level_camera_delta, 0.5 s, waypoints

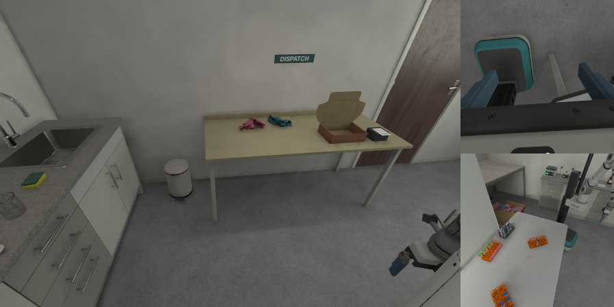R 536 609 265, 0 100 0, 98 0 -18, 110. Base. Camera 872, 0 57 82, 100 0 0

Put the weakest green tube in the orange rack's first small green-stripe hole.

R501501500 B586493379
